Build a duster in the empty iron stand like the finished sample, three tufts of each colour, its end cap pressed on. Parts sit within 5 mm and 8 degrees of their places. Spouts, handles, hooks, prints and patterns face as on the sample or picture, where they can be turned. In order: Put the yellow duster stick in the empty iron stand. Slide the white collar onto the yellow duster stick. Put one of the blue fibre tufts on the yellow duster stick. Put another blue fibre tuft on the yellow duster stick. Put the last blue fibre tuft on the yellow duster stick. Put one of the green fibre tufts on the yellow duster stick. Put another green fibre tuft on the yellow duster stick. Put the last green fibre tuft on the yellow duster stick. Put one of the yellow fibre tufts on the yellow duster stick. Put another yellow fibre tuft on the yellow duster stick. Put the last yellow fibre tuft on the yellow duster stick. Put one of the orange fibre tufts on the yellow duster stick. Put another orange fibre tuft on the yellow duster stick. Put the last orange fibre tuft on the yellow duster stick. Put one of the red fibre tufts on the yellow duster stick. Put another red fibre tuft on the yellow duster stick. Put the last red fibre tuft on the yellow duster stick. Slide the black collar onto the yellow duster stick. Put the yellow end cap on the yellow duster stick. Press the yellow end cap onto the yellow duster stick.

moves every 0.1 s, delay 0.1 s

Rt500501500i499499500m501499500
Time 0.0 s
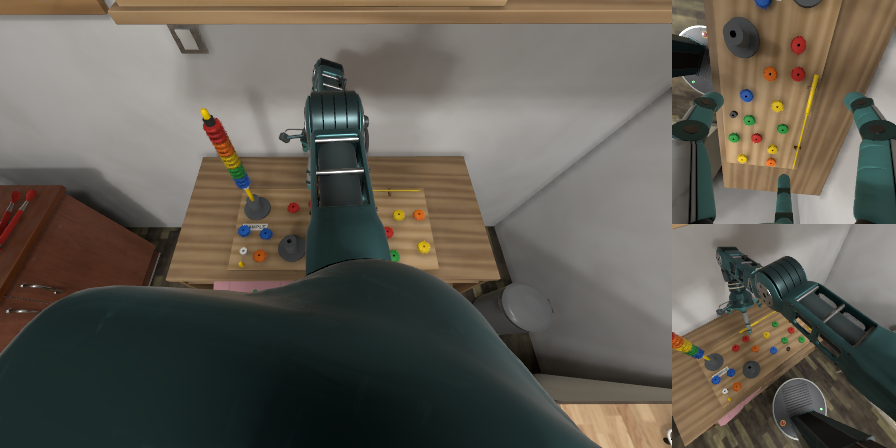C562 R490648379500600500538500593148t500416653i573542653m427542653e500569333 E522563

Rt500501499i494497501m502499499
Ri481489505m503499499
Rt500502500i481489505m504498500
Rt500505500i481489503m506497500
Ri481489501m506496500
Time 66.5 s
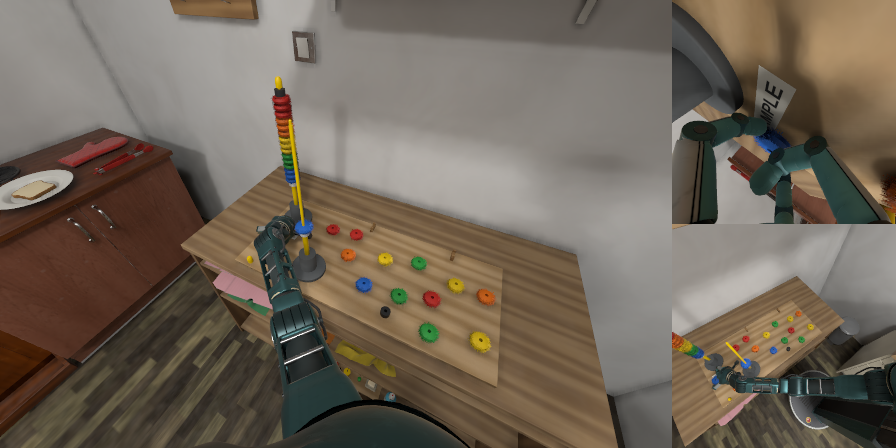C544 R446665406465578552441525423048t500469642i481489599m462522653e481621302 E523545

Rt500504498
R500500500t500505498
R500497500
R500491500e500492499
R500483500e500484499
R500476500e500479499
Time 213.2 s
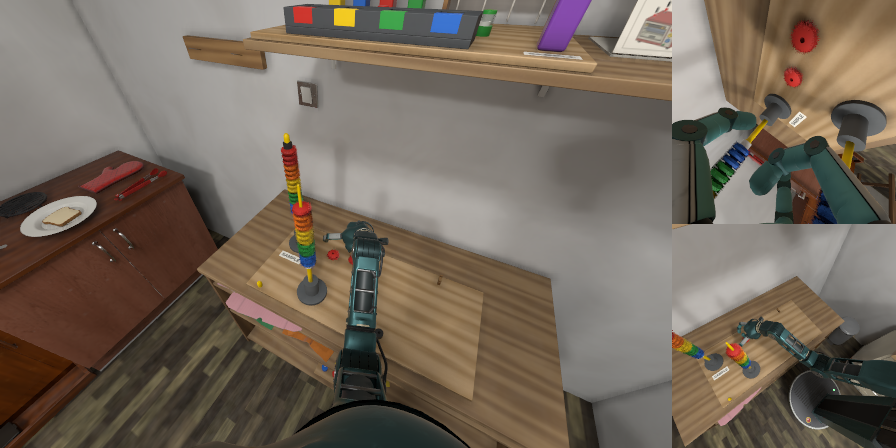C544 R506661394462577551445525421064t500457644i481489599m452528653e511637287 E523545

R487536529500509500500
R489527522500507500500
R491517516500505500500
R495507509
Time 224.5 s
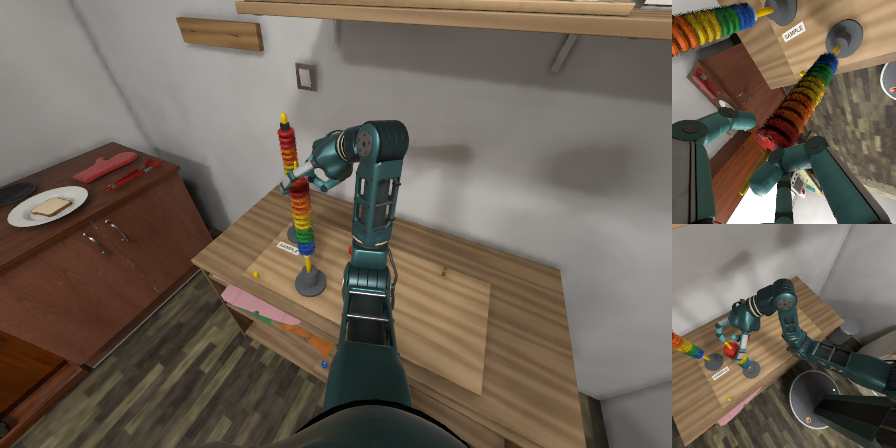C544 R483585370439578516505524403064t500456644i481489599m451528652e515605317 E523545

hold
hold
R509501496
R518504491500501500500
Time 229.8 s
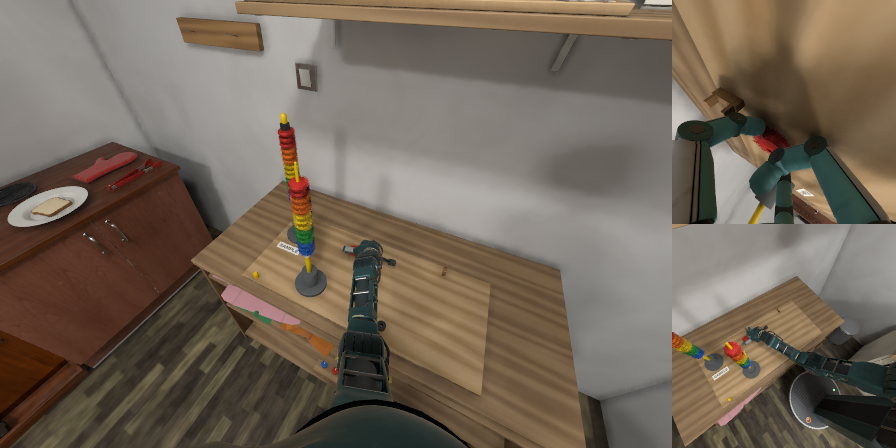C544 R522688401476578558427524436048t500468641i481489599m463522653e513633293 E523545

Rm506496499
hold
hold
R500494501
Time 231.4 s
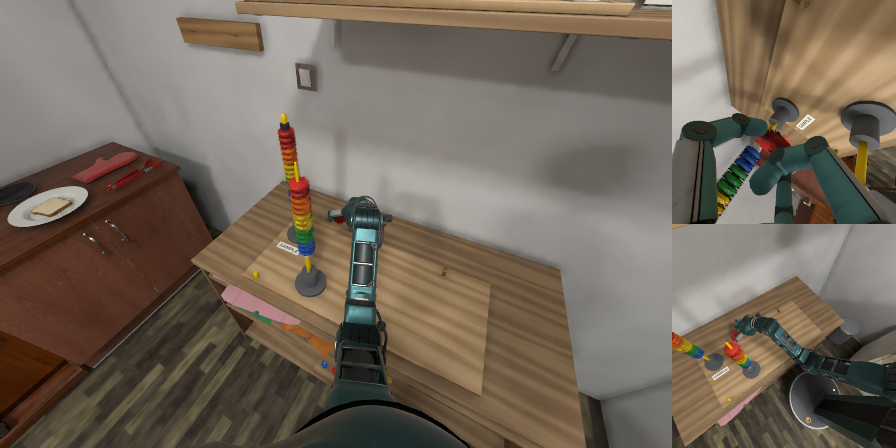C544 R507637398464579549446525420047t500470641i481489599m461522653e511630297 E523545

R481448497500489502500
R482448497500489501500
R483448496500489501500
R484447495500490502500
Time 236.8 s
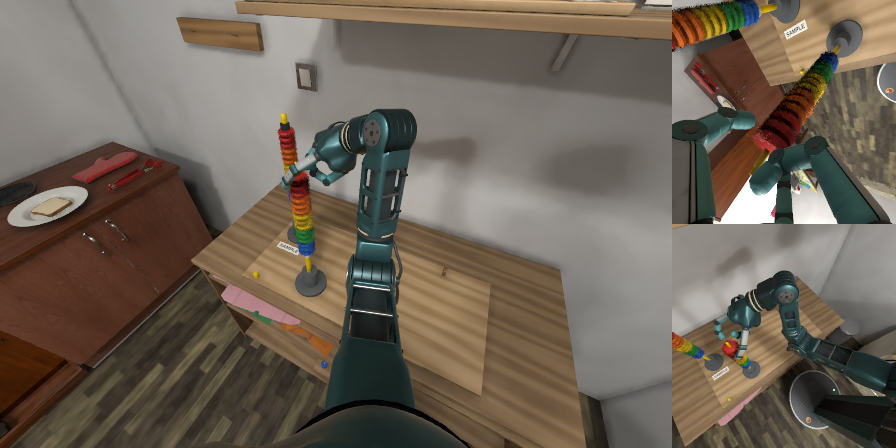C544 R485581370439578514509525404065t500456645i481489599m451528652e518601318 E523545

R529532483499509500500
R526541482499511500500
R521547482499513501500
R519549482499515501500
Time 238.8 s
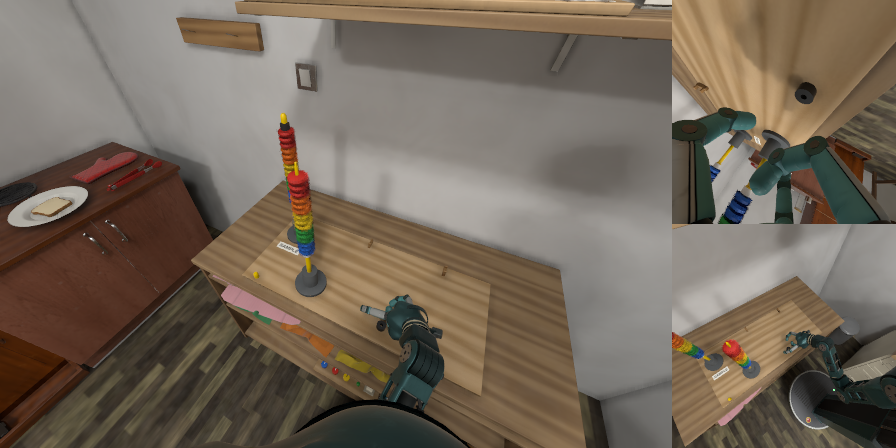C544 R534670331467577554428516433064t500456644i481489599m451528652e502649238 E523545

R503516497
hold
R500501500
hold
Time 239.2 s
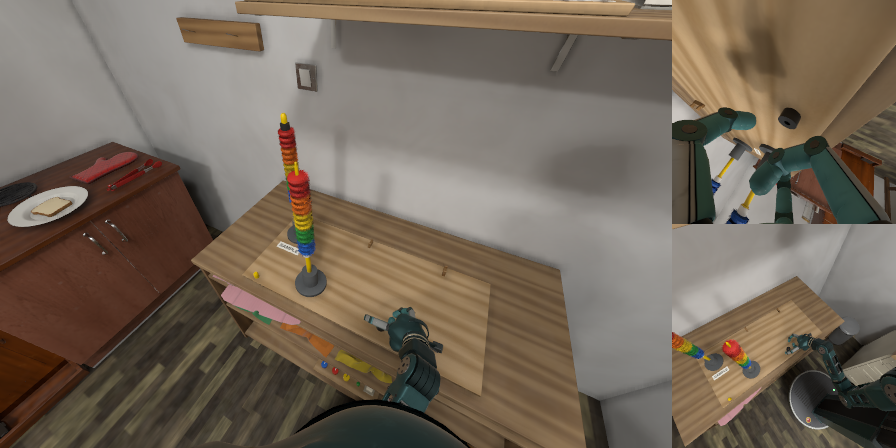C544 R536678329470577556424516437064t500456644i481489599m451528652e499649235 E523545

R500500500
Rt500510499m508495500
hold
Rm508496500
Rt500503499m507496500
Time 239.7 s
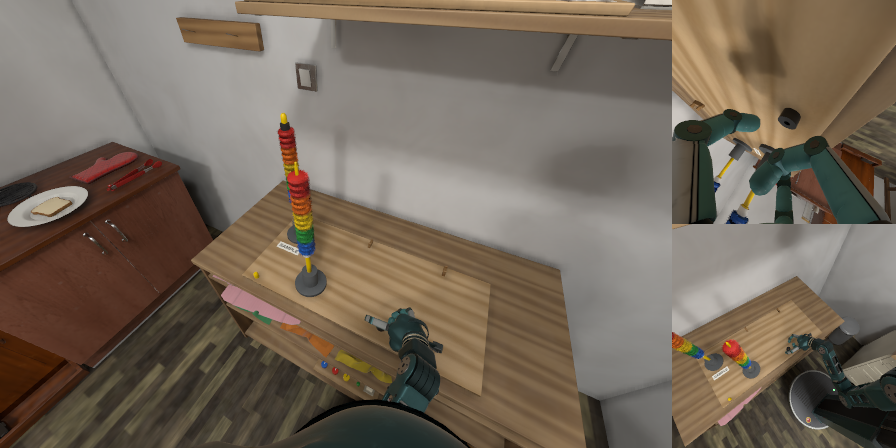C544 R536678329470577556424516437055t500464643i481489599m456525652e499649235 E523545

Rm506496500
Rm506497500
Rm504497500
Rt500500501
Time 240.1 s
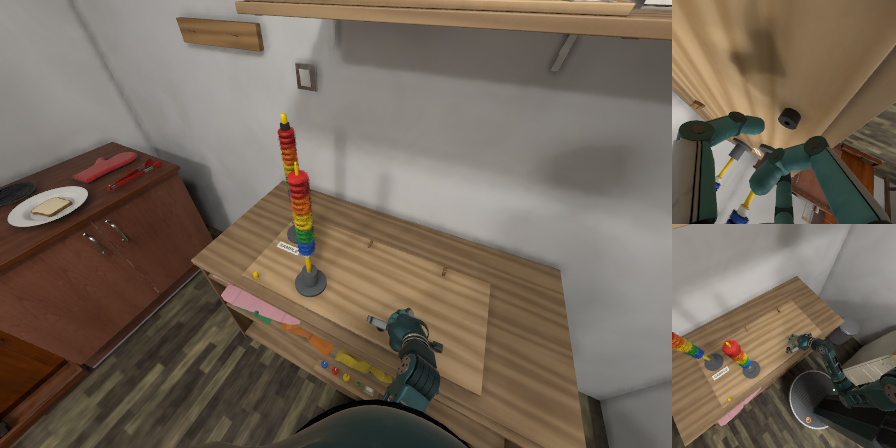C544 R536678329470577556424516437048t500467642i481489599m464521652e499649235 E523545

hold
Rt500499501
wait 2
R500505500
R500510500
R499515499
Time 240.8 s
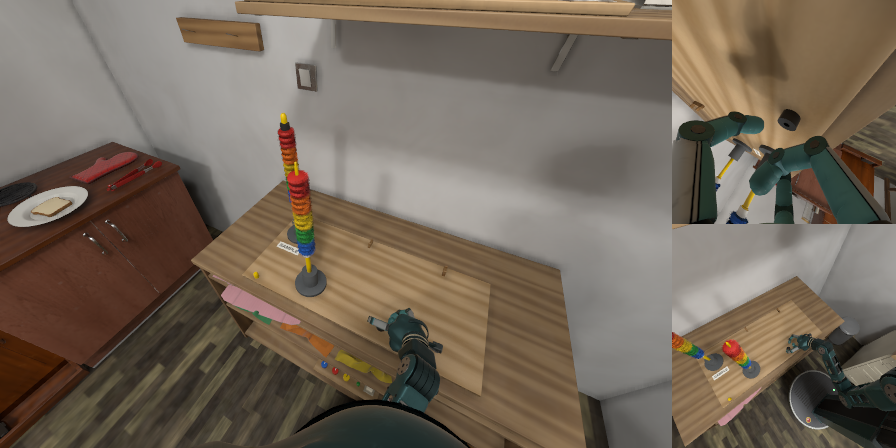C544 R536679329470577556424516437047t500466643i481489599m466520652e499649235 E523545

R500517499
R500516499
R500512500
R500506500
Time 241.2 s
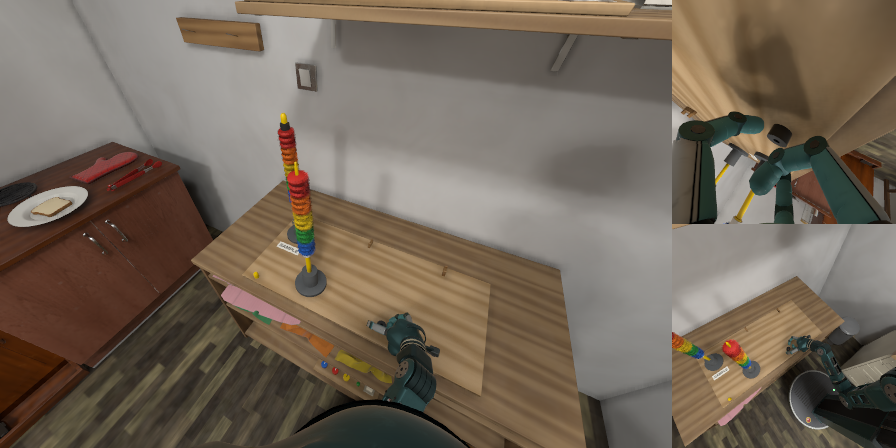C544 R536686329470577556424516437047t500466643i481489599m466520652e498649234 E523545

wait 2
R500500500
Rt500509500m505497501
Rt500508501m503498502
Rt500508500m503498501
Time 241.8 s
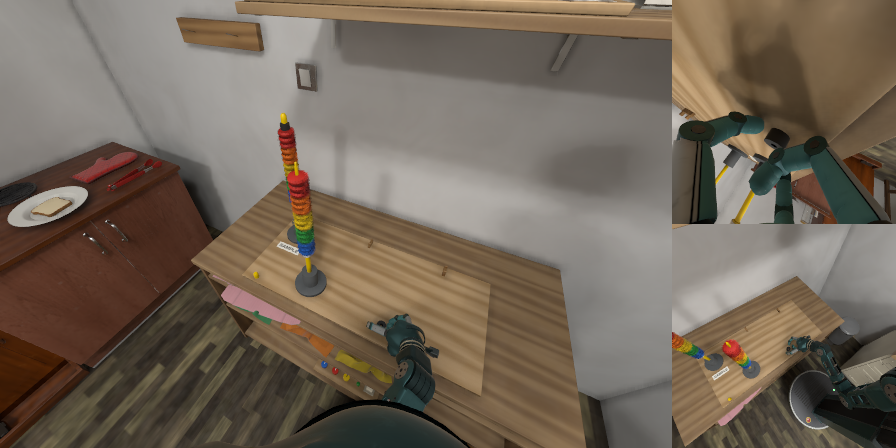C544 R536687329470577556424516437045t500468644i481489599m467519653e498649234 E523545

Rt500508499m504498501
Rt500510498m505497500
Rt500511496m505497500
Rt500511496m506497500
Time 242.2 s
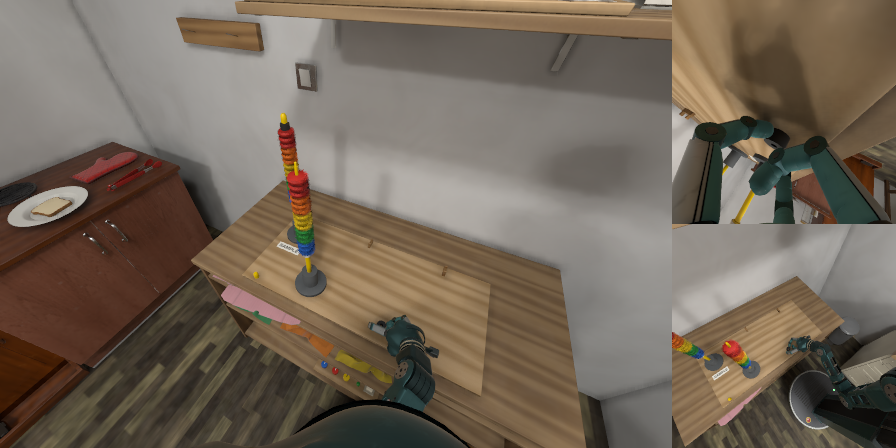C544 R536687329470577556424516437033t500479643i481489599m472516654e498649234 E523545

Rt500505499m506497500
Rt500500501m506496499
Rt500495502m507496498
Rt500492503
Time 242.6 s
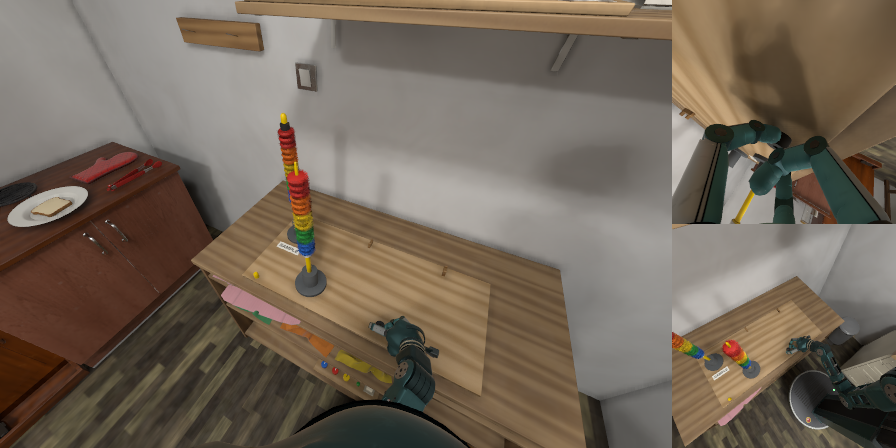C544 R536687329470577556424516437027t500487641i481489599m474515655e498649234 E523545

Rt500492502
Rm504497499
Rt500499500m504498499
Rt500505498m504498499
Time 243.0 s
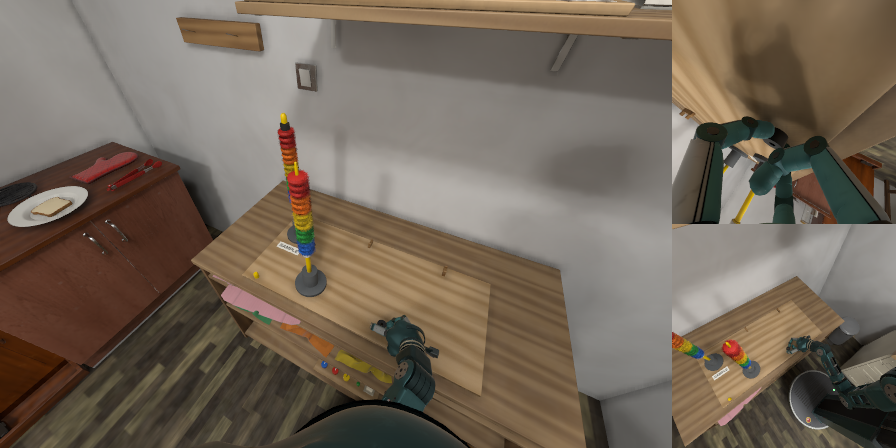C544 R536687329470577556424516437029t500478644i481489599m479512653e498649234 E523545

R500499500t500510496m504498499
R499492502500499500500t500511496m505497499
R497482504500498500500t500510496m505497498
R494470508500496500500t500510496
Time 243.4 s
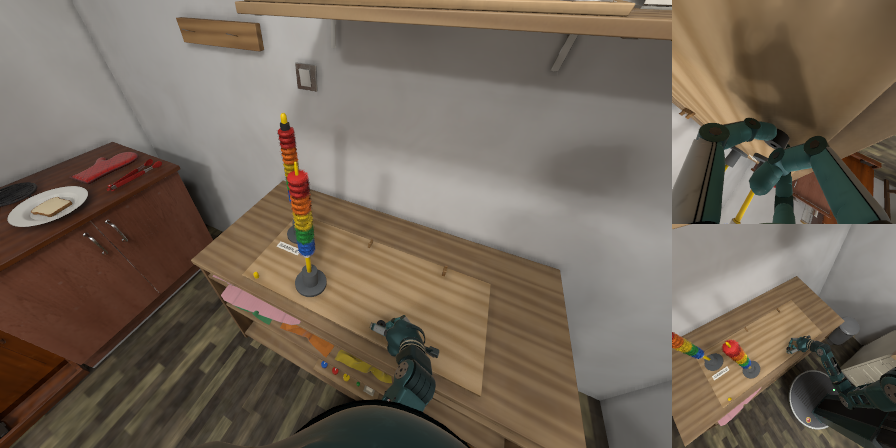C544 R536686329470577556425516436027t500482642i481489599m478513654e499649234 E523545

R490461511501494501500t500508496
R486454514501491502500t500504497
R483451515500490502500t500500499
R481450516500489501500
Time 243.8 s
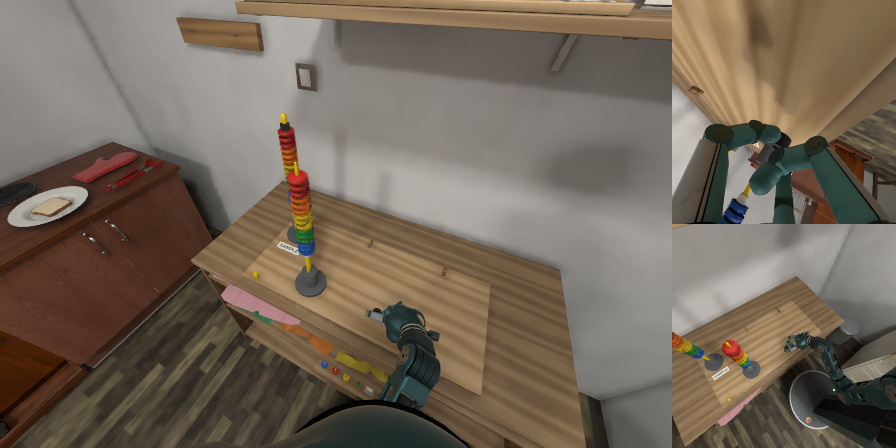C544 R532670333465576554430516431026t500487641i481489599m474515655e503649239 E523545

R479451515501489501500
R479451515502489502500
R479451514502489502500
R480451515501489502500
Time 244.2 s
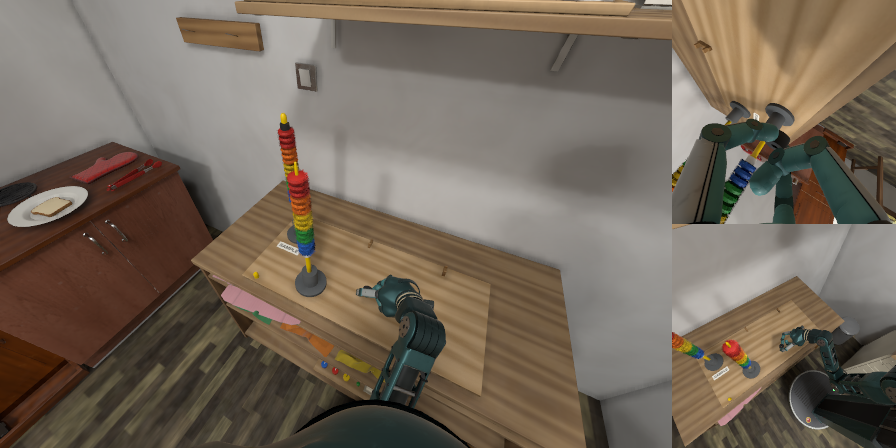C544 R523650339456575549441516421027t500484642i481489599m476514654e511649252 E523545

R480451516502489502500
R481451517502490502500
R482451517502490502500
R483450517503490502500
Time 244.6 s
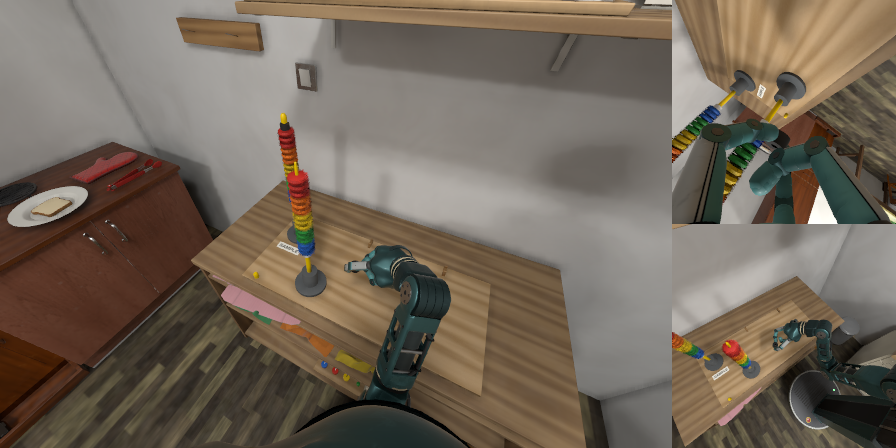C544 R515629345447573543453517413027t500484642i481489599m476514654e519643271 E523545

R483450517503490502500
R484449516502490502500
R484449515502490501500
R484449515502491500500
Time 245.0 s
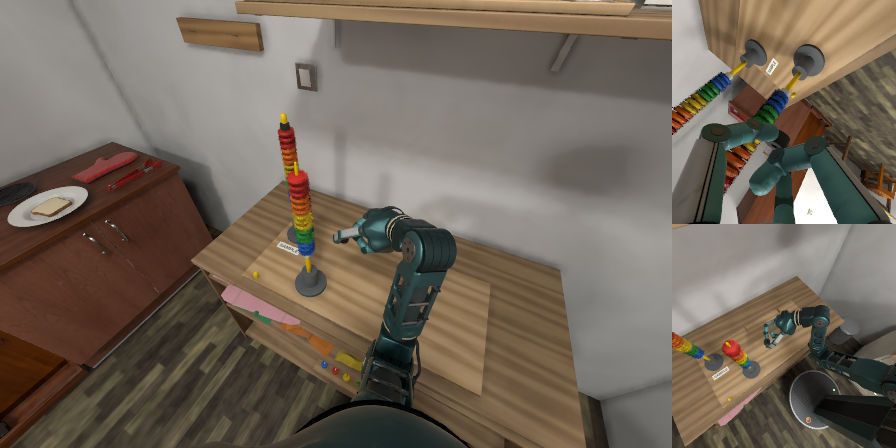C544 R508608352440570537466519408027t500484642i481489599m476514654e526631291 E523545

R483449514501491500500
R481449514501491500500
R480450514501492499500
R478452514500493498500
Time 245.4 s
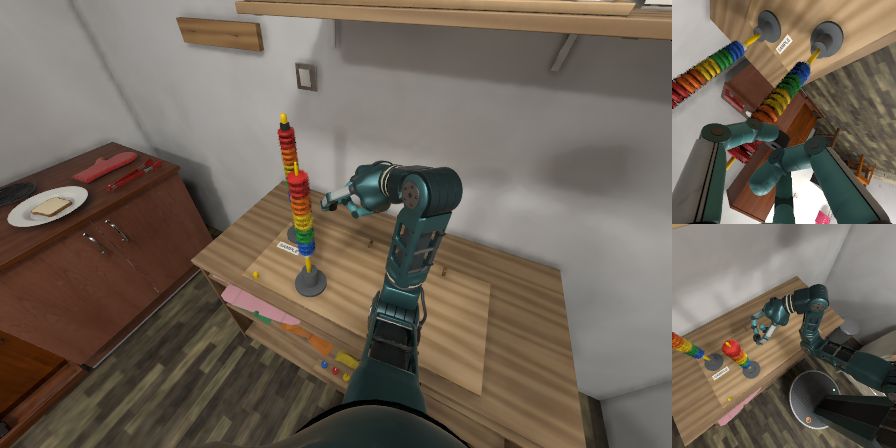C544 R500587358435570530479521405027t500484642i481489599m476514654e528614308 E523545

R474454515498493497500
R471461516497493496500
R471469516497494495500
R476483513498497496500
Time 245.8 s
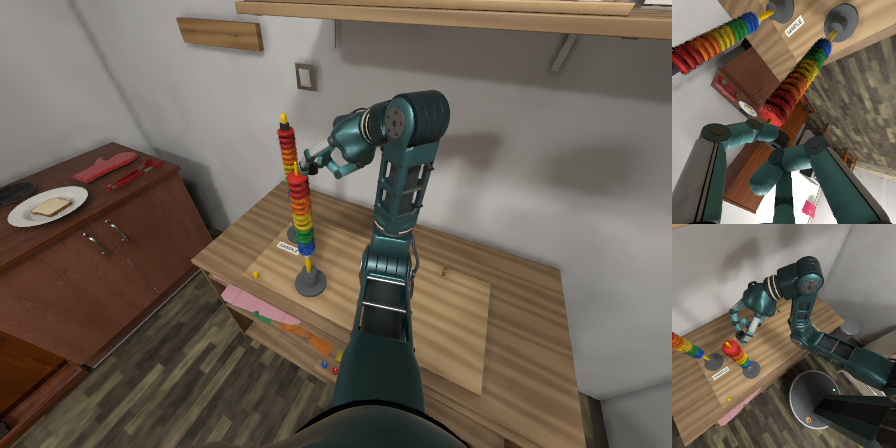C544 R490568364435573521490519402027t500484642i481489599m476514654e522593321 E523545

R484494510498498497500
R492500505499499498500
hold
hold
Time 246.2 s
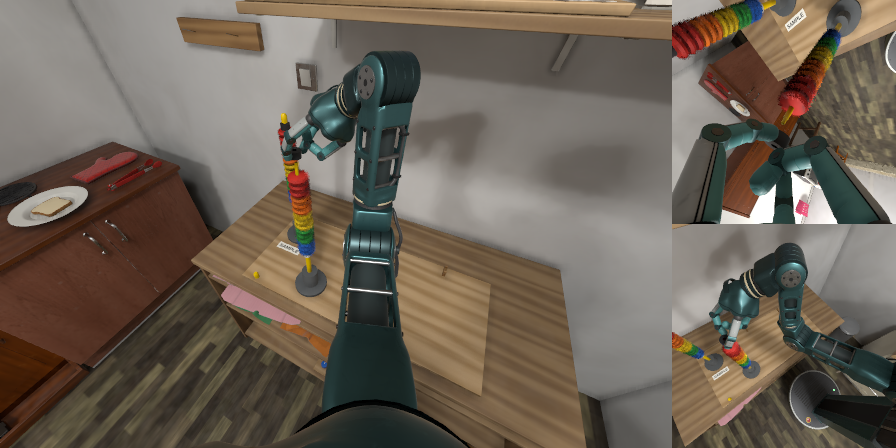C544 R483564368438577516495516401027t500484642i481489599m476514654e515586325 E523545

hold
R500504502
R500508504
R500510503
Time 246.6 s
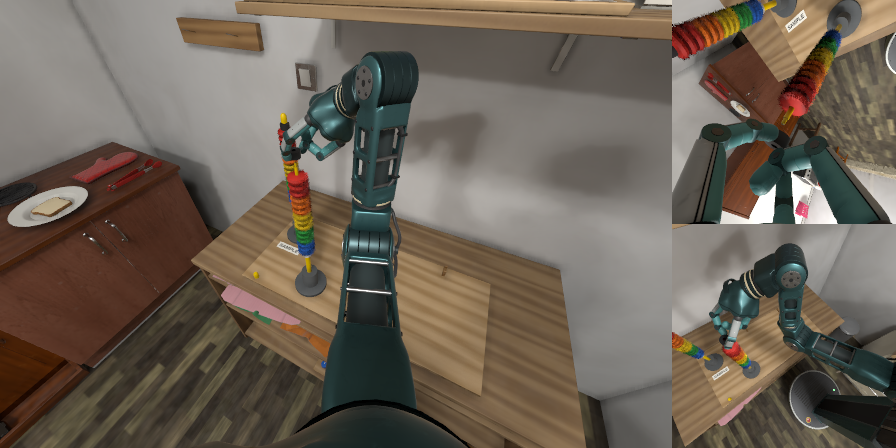C544 R482564369439577516495517402027t500484642i481489599m476514654e515586325 E523545

R500510502
R500509501
R500508500
R500507500
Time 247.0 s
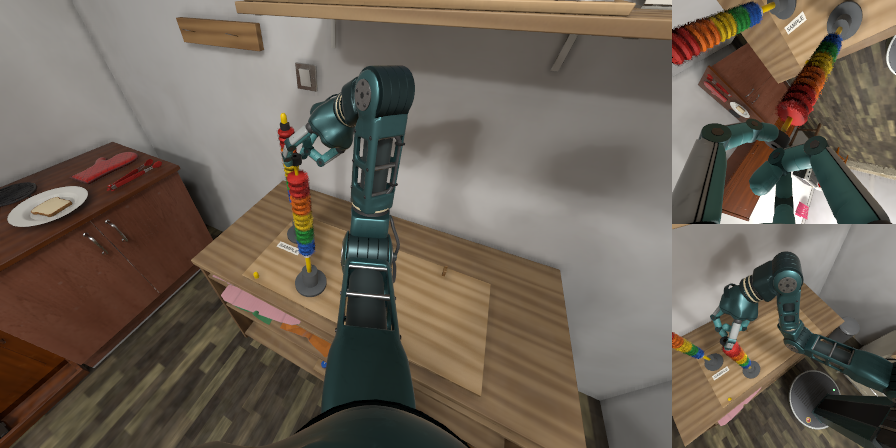C544 R482568370439577516495517402027t500484642i481489599m476514654e515590324 E523545

R500507500
hold
hold
hold
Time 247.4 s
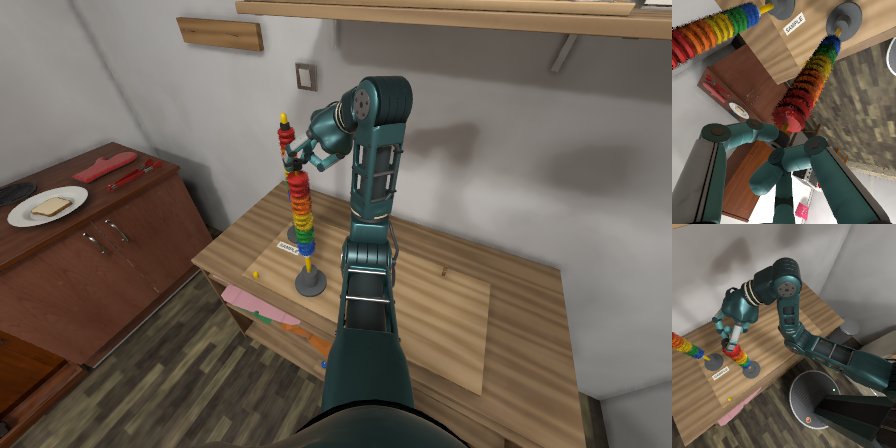C544 R482571370439577516495517402027t500484642i481489599m476514654e515592323 E523545

R501502500500498500500
R501505501500495500500
R500507502500492500500
R500507502500491500500
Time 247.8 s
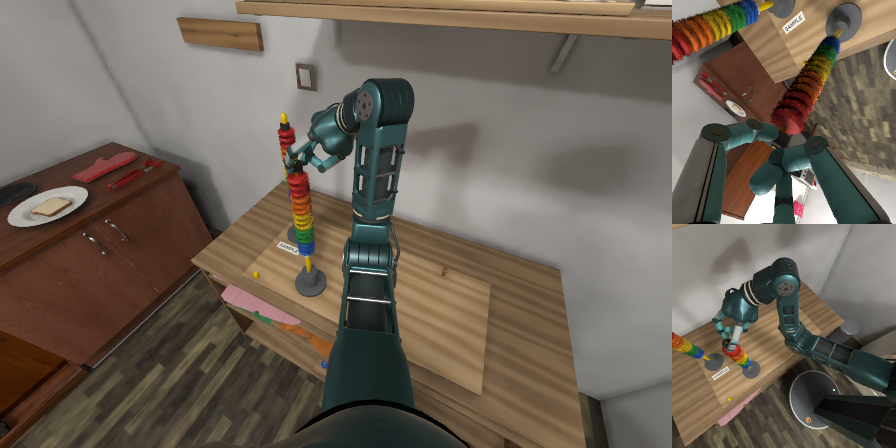C544 R483572370438577513500517401027t500484642i481489599m476514654e515592323 E523545

R500506501500493500500
R500504500500495500500
R500503500500496500500
R500502501500496500500
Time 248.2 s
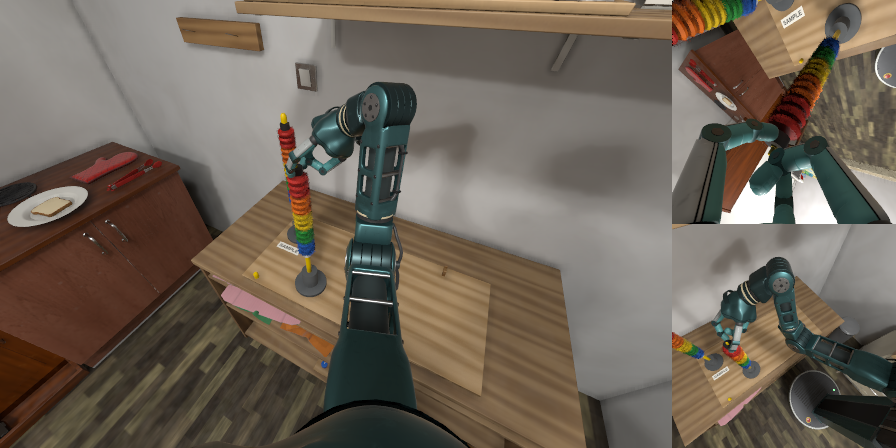C544 R482574370437577507509517402027t500484642i481489599m476514654e517593322 E523545

hold
hold
hold
R500500499
Rt500493501m495503500
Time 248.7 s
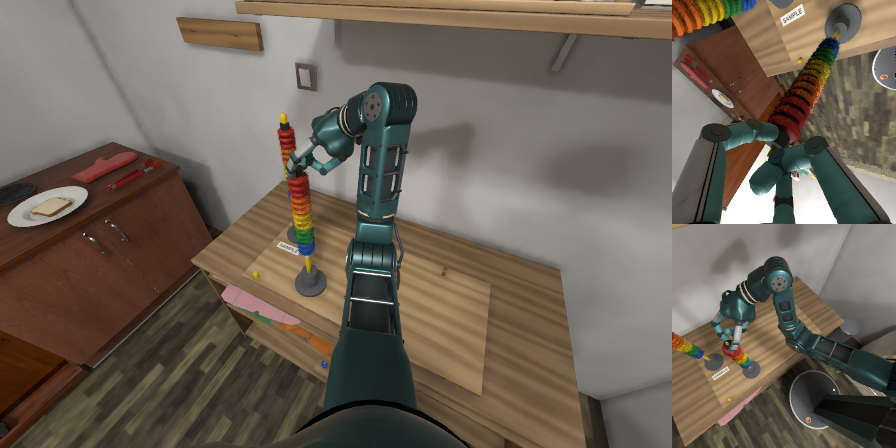C544 R482575370437577505512517402027t500484642i481489599m476514654e517593322 E523545

Rt500492502m496502499
Rt500493501
Rt500492502m496502499
Rt500492502m496502499
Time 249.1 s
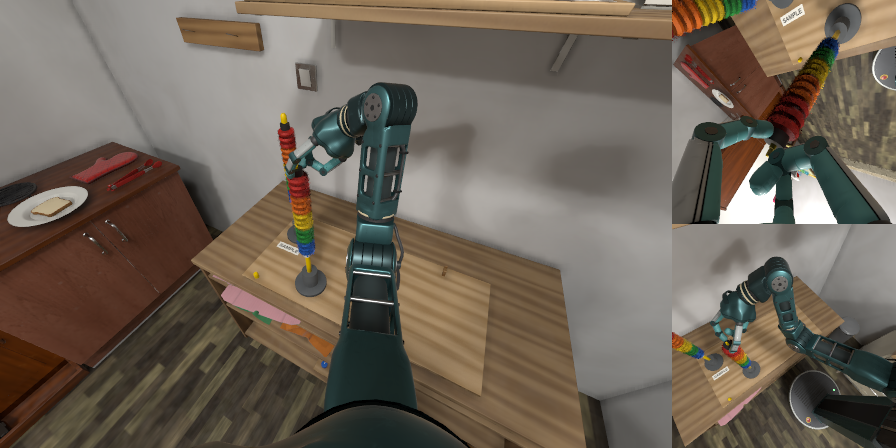C544 R482575370437577505512517402034t500476644i481489599m473515654e517593322 E523545

Rt500492501m496502499
Rt500493501m495503500
Rm496502500
Rt500498500
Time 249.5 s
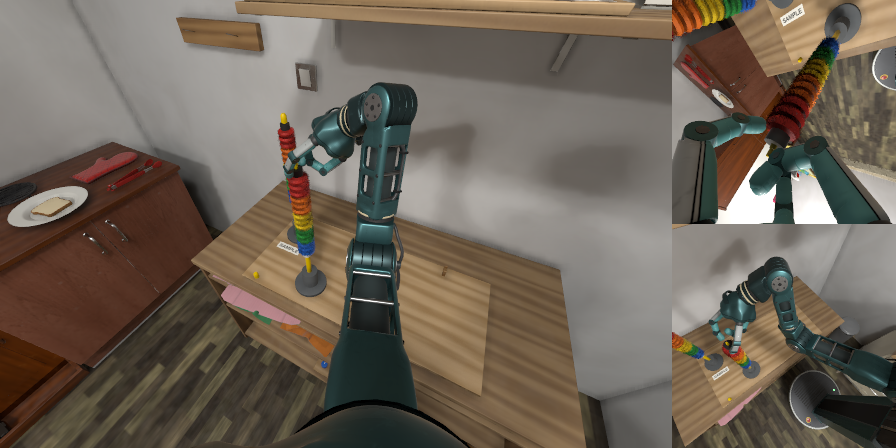C544 R482575370437577505512517402044t500467645i481489599m469518653e517593322 E523545

hold
hold
hold
hold
hold
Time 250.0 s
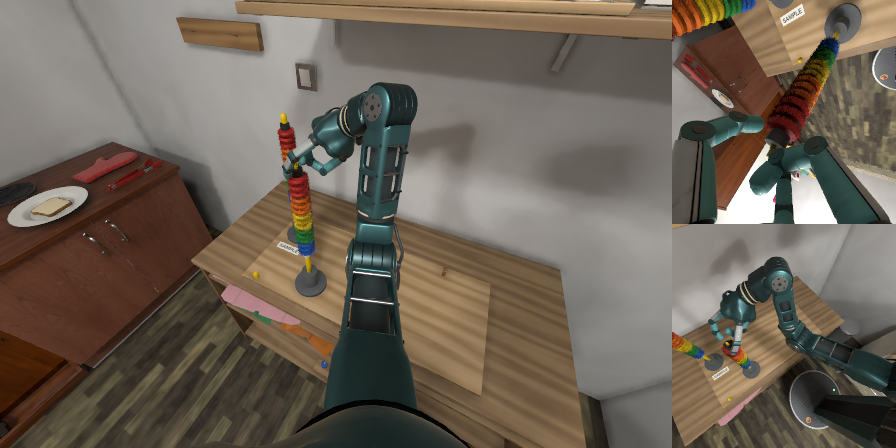C544 R482575370437577505512517402047t500465645i481489599m466519653e517593322 E523545

R508497499500500499500
R511493500499500497500
R498488511498501494500
R477486524497502491500
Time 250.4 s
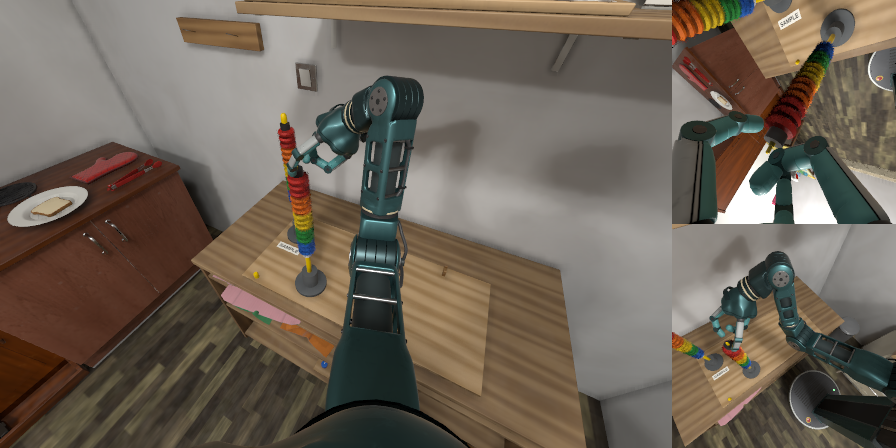C544 R485573371439579505512515402047t500465645i481489599m466519653e518591323 E523545

R458489529497502489500
R448497526498503488500
R446508520499504489500
R448517514500504490500
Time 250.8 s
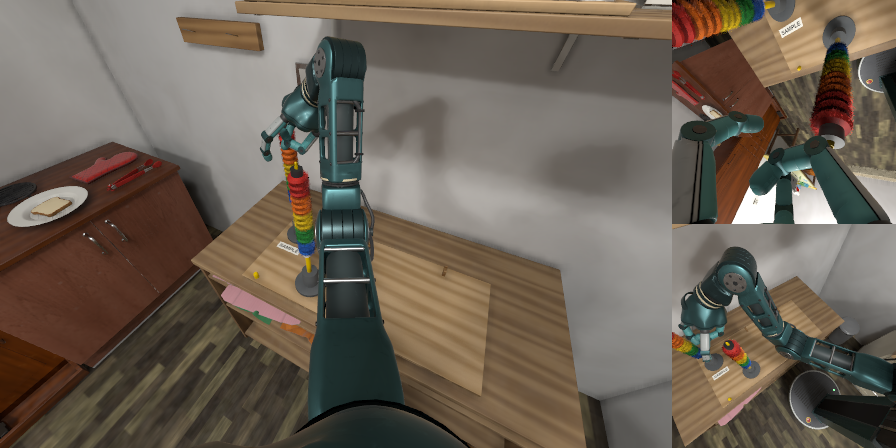C544 R469570381452588503511509401047t500465645i481489599m466519653e504578327 E523545

R453528508501505492500
R457537504501506494500
R464545501502506496500
R469549499503506498500
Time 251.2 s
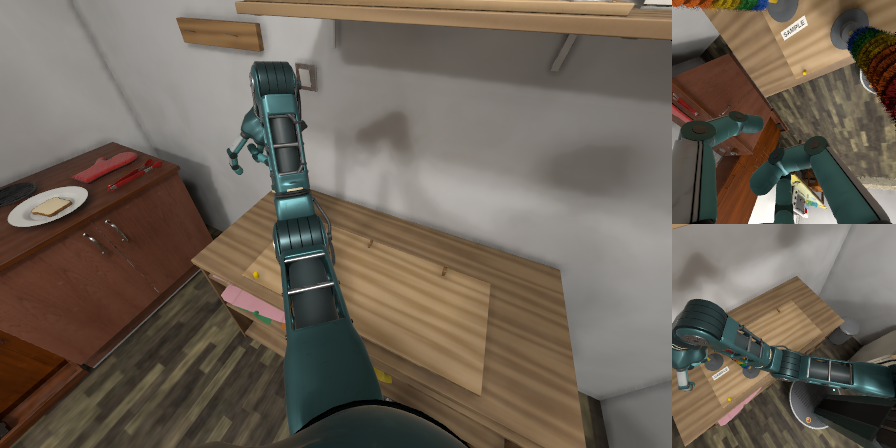C544 R450583385462592506505508400047t500465645i481489599m466519653e485581324 E523545

R475552495503506501500
R480553492503505502500
R484553490503505503500
R486555489503504504500
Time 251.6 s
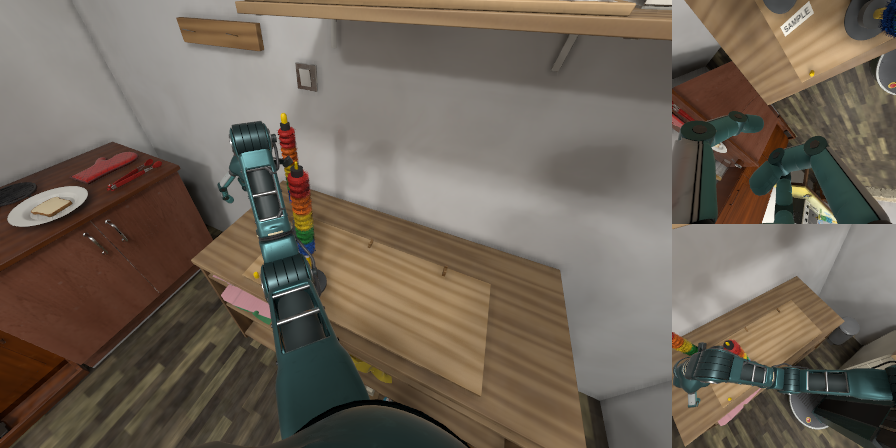C544 R440605383462592513497513401047t500465645i481489599m466519653e478599316 E523545

R489555487502504505500
R492555486502503506500
R494556486502501507500
R494557487502500507500
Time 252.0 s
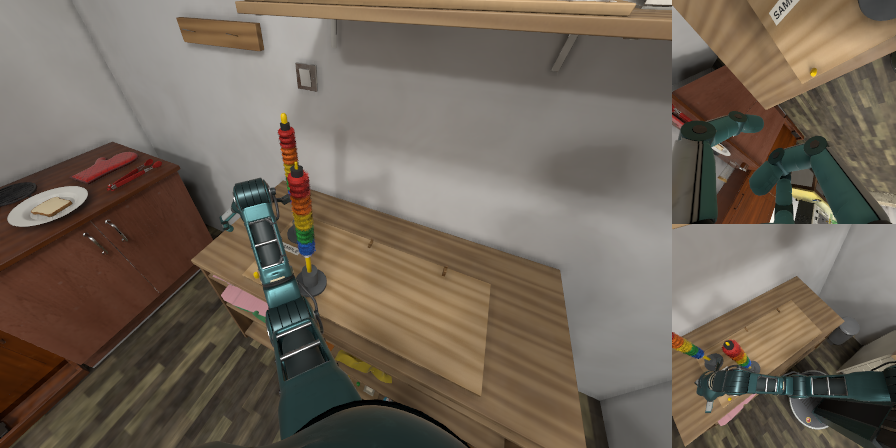C544 R435628378456588518491516402047t500465645i481489599m466519653e479618304 E523545

R494556491501499508500
R494557494501499509500
R496557498500499509500
R497557500499499509500
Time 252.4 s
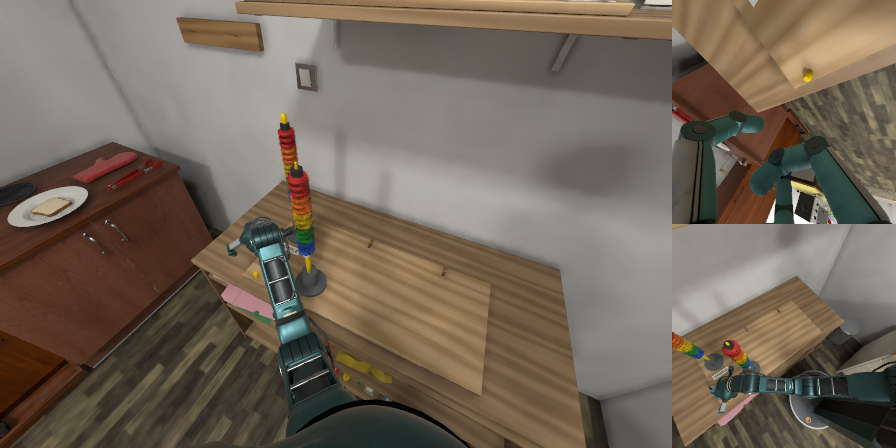C544 R432652374446582519490516402047t500465645i481489599m466519653e485631291 E523545

R499554503499500508500
R502549504500501507500
R502536503500501505500
R502524502500501503500
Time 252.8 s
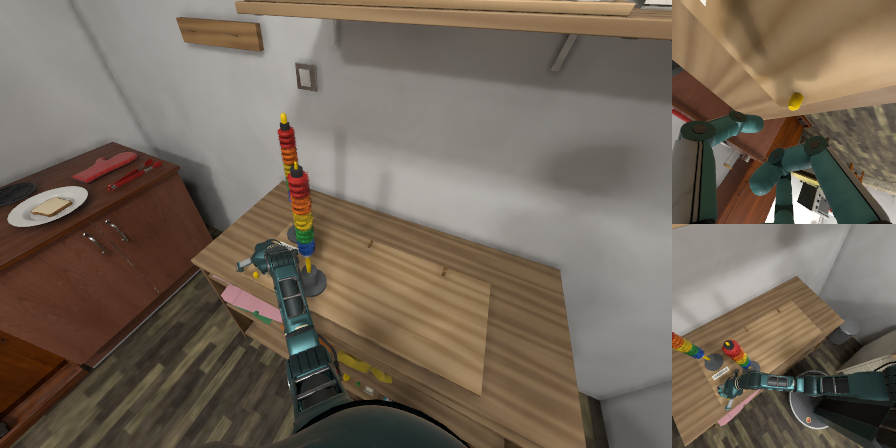C544 R432673375437576517489513402047t500465645i481489599m466519653e489636286 E523545

R501512501
hold
hold
hold
Rt500505499m503498500
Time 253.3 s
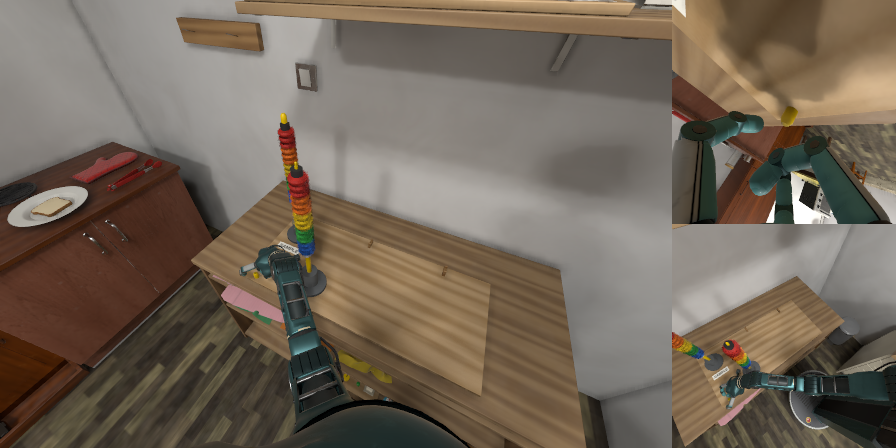C544 R432678376436575518488513402047t500465645i481489599m466519653e489636286 E523545

hold
hold
hold
hold
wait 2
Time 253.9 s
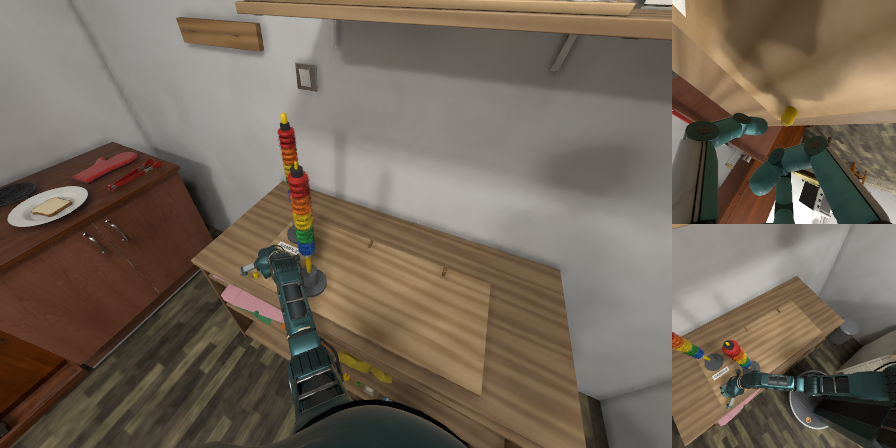C544 R432678376436575518488513402041t500470644i481489599m469518653e489636286 E523545

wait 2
R501505500
R502510501
R502515501
R502516501
R501515500
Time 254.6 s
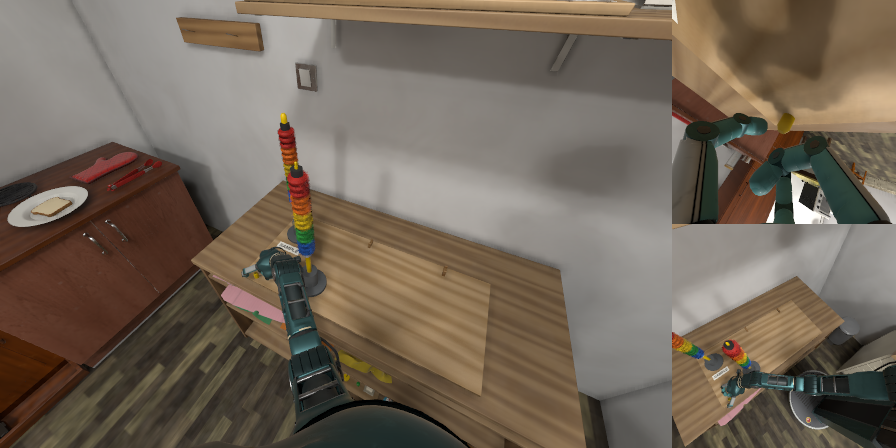C544 R433681376436575518488513402041t500470644i481489599m469518653e490636286 E523545

R500511500
R500507500
hold
hold
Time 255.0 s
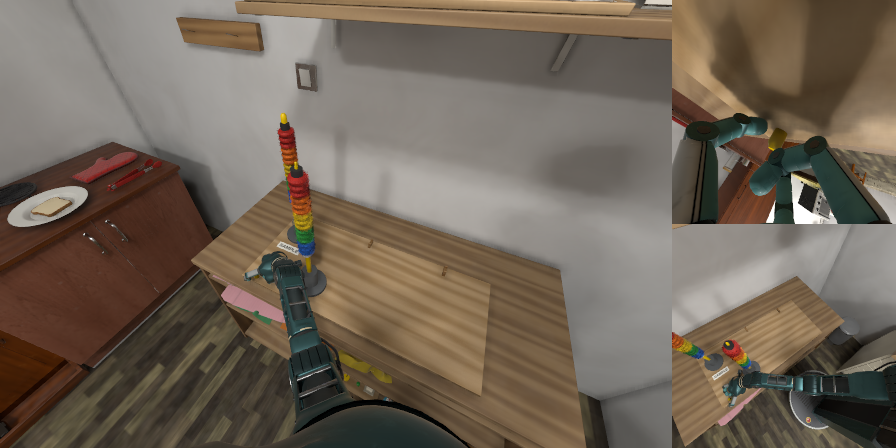C544 R433686376436575518488513402041t500470644i481489599m469518653e489635287 E523545

hold
Rt500507501m503498501
hold
Rt500507501m504498501
Rt500508499m504498501
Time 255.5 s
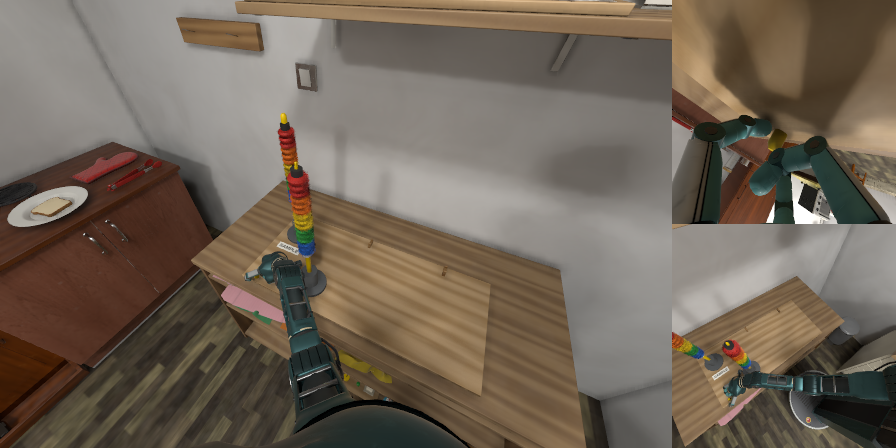C544 R433686376436575518488513402035t500476645i481489599m472516654e489635287 E523545

Rt500509498m504498501
Rt500511496m504498501
Rt500509497m504498501
Rt500503500m504497500
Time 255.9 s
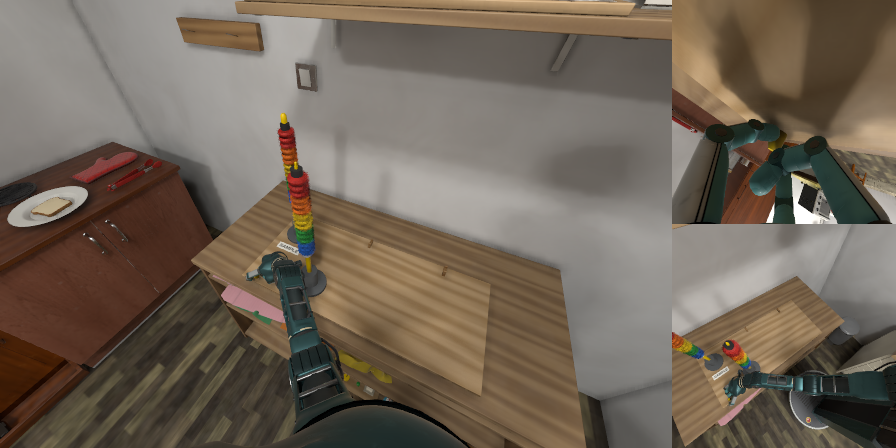C544 R433686376436575518488513402025t500487642i481489599m476514655e489635287 E523545

Rt500499502m505497500
Rm506497499
Rt500498502m506497499
Rt500498501m507496498
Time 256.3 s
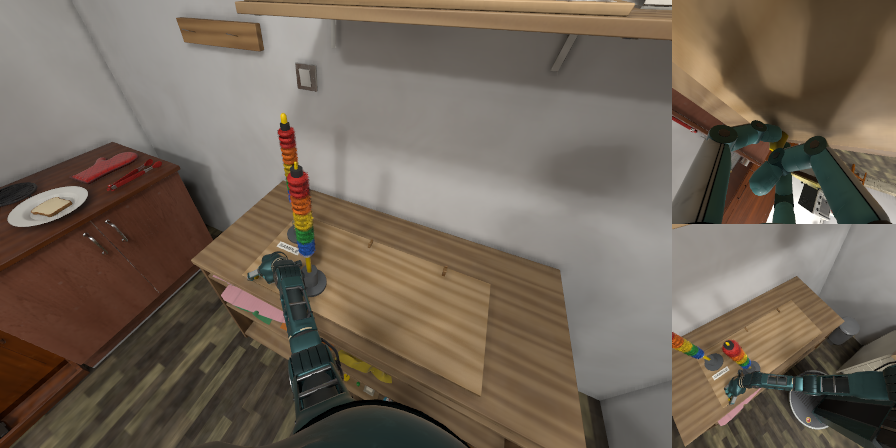C544 R433686376436575518488513402021t500488644i481489599m480511655e489635287 E523545

R500499500t500498500m507496498
R498492498500500499500
R495483494500499498500t500499499m505497498
R491473485502499495500t500502498
